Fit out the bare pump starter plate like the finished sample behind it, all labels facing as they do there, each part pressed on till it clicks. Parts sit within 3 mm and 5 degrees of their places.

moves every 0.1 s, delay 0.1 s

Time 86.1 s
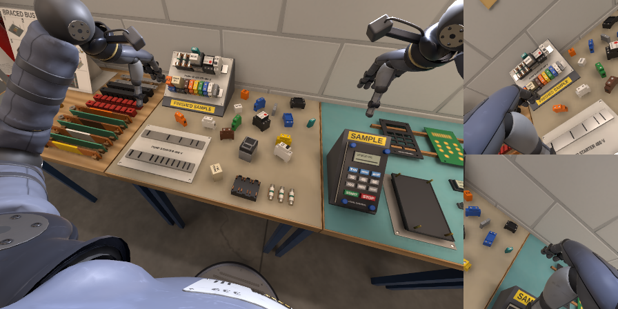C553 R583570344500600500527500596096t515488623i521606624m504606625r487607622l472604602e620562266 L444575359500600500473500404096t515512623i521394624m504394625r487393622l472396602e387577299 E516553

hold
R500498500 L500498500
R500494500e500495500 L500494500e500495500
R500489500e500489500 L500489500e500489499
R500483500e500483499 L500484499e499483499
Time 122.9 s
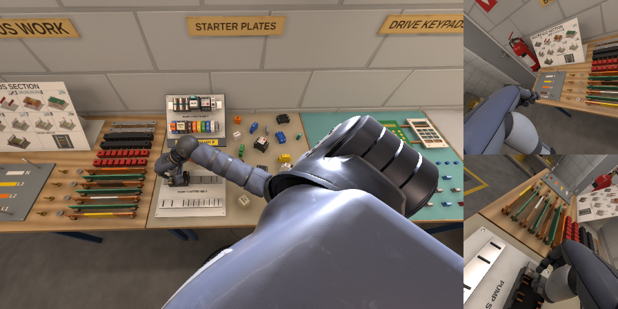C557 R439667327500600502400500501004t515535624i516562626m507545563r490543556l478542551e534627296 L358573247500600500570500428096t515512623i521394624m504394625r487393622l472396602e382576168 E456557

R500499500
R500495502
R500491504
R500492504t500498500m500500501r500500501l500500501
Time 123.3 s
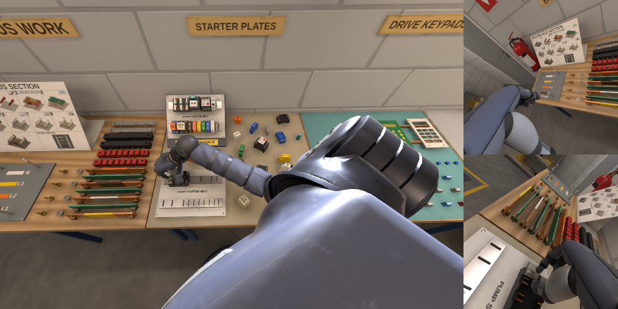C557 R439666328500600502400500501005t515534624i517562626m507545563r490543556l478542551e534627296 L358573247500600500570500428096t515512623i521394624m504394625r487393622l472396602e382576168 E456557

Ri499499500m500499505r500498504l500498504
Ri499500500m500499507r500499504l500499503
Rt500505500i499496500m500499510r500498509l501498508
Ri500495500
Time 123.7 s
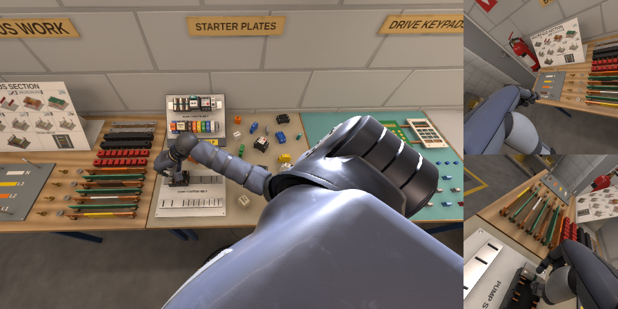C557 R439664328500600502400500501006t515532624i516562626m507544569r490541559l478541554e534627297 L358573247500600500570500428096t515512623i521394624m504394625r487393622l472396602e382576168 E456557

Rt500505500i500494500
Rt500505500i501494500
Rt500504500i501494500
Rt500505500i501495500
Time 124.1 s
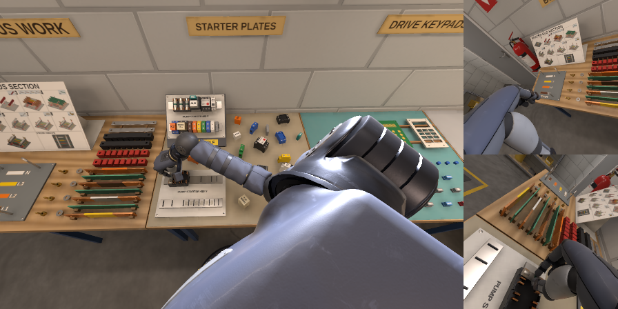C557 R439664328500600502400500501000t515539625i516555626m507543574r490540566l478539560e534627297 L358573247500600500570500428096t515512623i521394624m504394625r487393622l472396602e382576168 E456557

R500501500t500503499i501495499
R501506500t501509497i502489496m500500498r500500499l500500498
R502511500t501513495i502484494m500500497r500500497l501500497
R502515500t500508498i501491497m500500497
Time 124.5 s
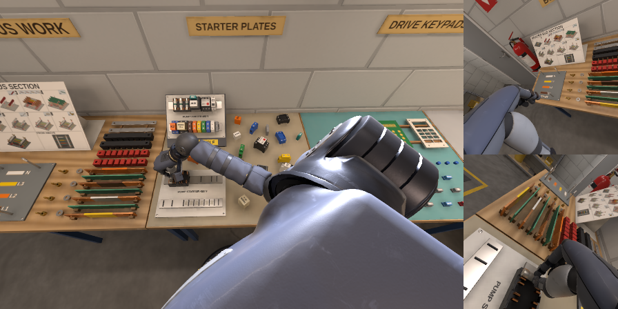C557 R438665329499600502400499501000t515541624i517553626m507543573r490540565l478539559e534627297 L358573247500600500570500428096t515512623i521394624m504394625r487393622l472396602e382576168 E456557

R503517500t501507498m500500497r500500497l501500497
R503514500m500500497r500501498
Rr500501498l500501499
hold
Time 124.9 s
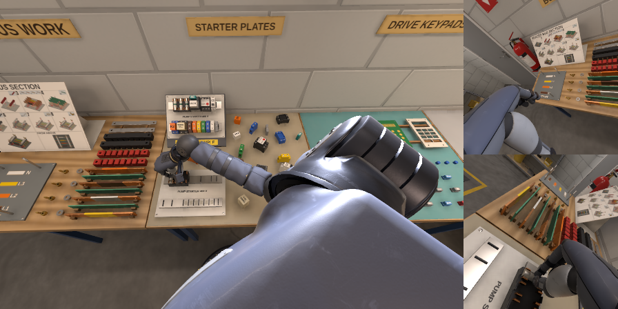C557 R438667329498600502400498501000t515542624i516553626m507543569r490541562l479539556e534627298 L358573247500600500570500428096t515512623i521394624m504394625r487393622l472396602e382576168 E456557

hold
R502507500
R502501500t501504498i501494498m500500501r500500501l500499501
R501499500t501499500i500500499m500500504r500500502l500500502
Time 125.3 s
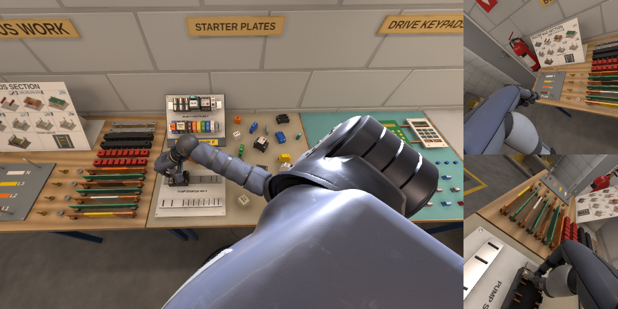C557 R438666329499600502400499501000t515542624i516553626m507543569r490541561l479540556e534627297 L358573247500600500570500428096t515512623i521394624m504394625r487393622l472396602e382576168 E456557

R501498500t501495500i500503499m500500505l500500502
R503491499i499504499r500500502l500500502
R506483499t500496500i500504500r500500502
R517473496t500492500i499508500r500500502
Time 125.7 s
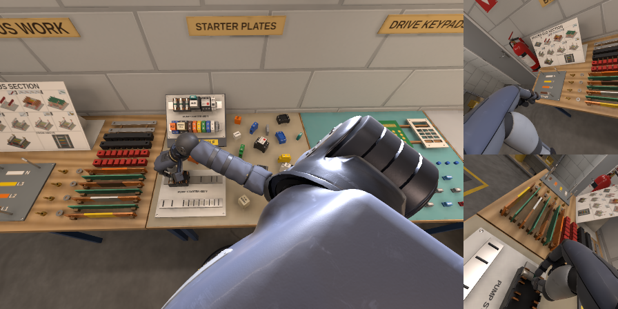C557 R439664328500600502400500501000t515538624i516556625m507543574r490541564l478540558e535627297 L358573247500600500570500428096t515512623i521394624m504394625r487393622l472396602e382575168 E456557

R531469493l501500501
R543475491i499505500r500499501
R551485489e544498490
R554493488499499500500l500499501e549495486
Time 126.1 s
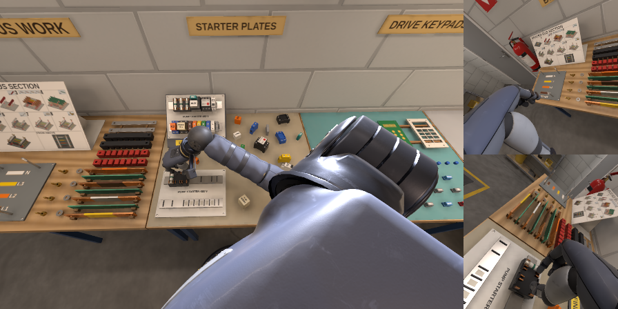C557 R453653325499600502400499501007t515531624i515563625m507544574r490540566l479540559e545627297 L358573247500600500570500428096t515512623i521394624m504394625r487393622l472396602e382575168 E456557

R555498488e552491484
R554501489
R554503488
R553503488499499499500
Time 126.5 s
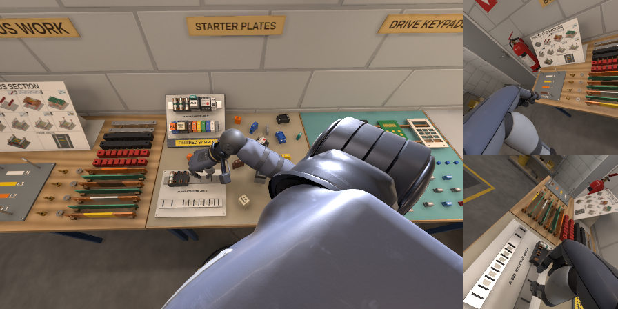C557 R476652320499600501400499501008t515530624i515563625m507544574r490540566l478539560e567623290 L358573247500600500570500428096t515512623i521394624m504394625r487393622l472396602e382575168 E456557

R553503488e550472477
R554503489e548468473
R554503488e546464471
R554503488e543460471
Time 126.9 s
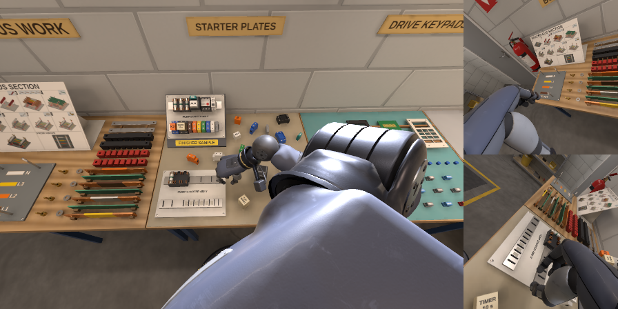C557 R499653315500600501400500500008t515530624i515563625m507544574r490540566l478539560e589611280 L358573247500600500570500428096t515512623i521394624m504394625r487393622l472396602e382575168 E456557

R554504488500499500500e538457470
R554504488e532455470
R553504488e521462463
R552504489e506476452
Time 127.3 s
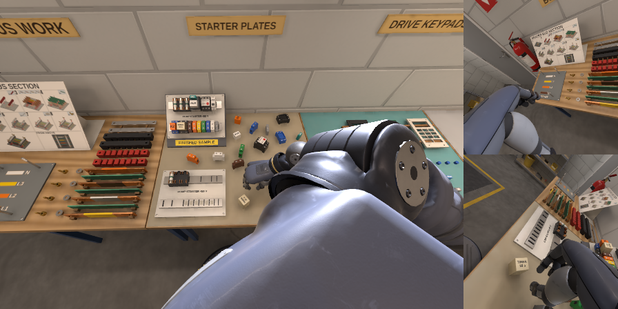C557 R522654310499600501400499499008t515530624i515563625m507544574r490540566l478539560e606593267 L358573247500600500570500428096t515512623i521394624m504394625r487393622l472396602e382575168 E456557

R551506489499499499500e493490445
R550511488e483500447
R549516488e478507454
R543524490e479510468
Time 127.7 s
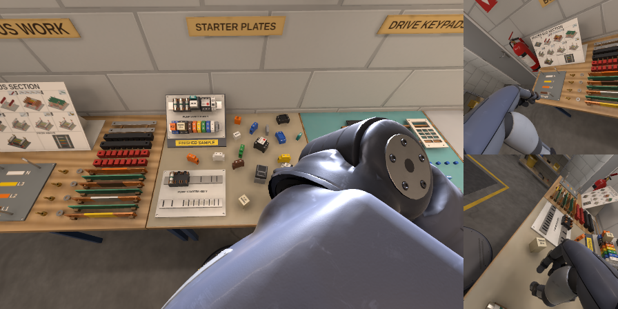C557 R544658305499600500400499498008t515530624i515563625m507544574r490540566l478539560e605587246 L358573247500600500570500428096t515512623i521394624m504394625r487393622l472396602e382576168 E456557

R533530493e487509485
R520529496
R508523498
R502513500
